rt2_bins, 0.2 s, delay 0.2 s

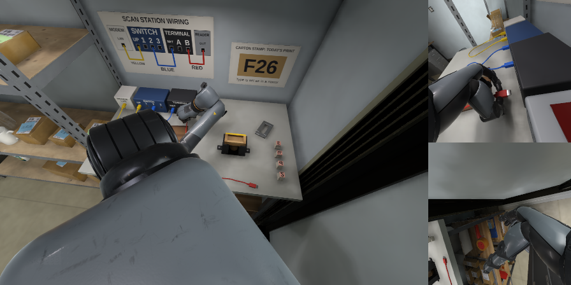R 226 -169 19, 23 94 -26, 33 -32 -89, 96, tips 17 -13 122, 29 106 123, 6 107 125, -18 107 121. L 299 616 33, 14 26 -96, 91 -42 3, 4, tips 17 -30 107, 25 -57 109, 6 -45 63, -14 -43 56. Base. Head 56 56. Camera 90 59 655, 31 47 -83, 83 -56 0

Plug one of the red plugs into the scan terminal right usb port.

0 128 128 128 128 128 128 0 128 128 128 128 128 128 128 128 128 128 128 128 132 132 128 124 130 128 255 128 128 128 128 128 128 128 128 128 128 128 128 128 128 128 128 128
